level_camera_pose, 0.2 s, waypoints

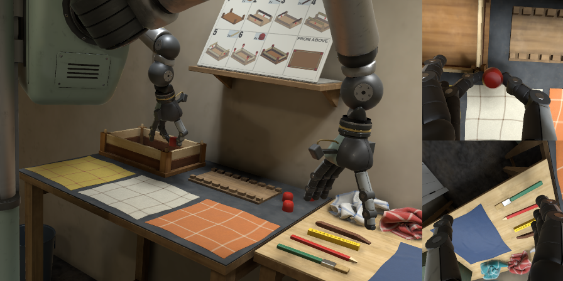R 290 312 825, 0 100 0, -47 0 88, 126, tips 0 -75 145, 23 74 147, 0 74 147, -23 74 147. L -89 348 1386, 21 93 29, 79 2 -62, 23, tips 0 21 144, 23 -77 145, 0 -19 146, -23 -81 144. Base. Camera 480, 2 24 97, 100 -9 0
R573578456500600500453500588126t500500500i500500500m500500500r500500500 L478587597521593529579502438023t500500500i500500500m500500500r500500500 B500500500

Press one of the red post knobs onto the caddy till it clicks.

L472590601521593529579502439008t500470484i500499500m500544472
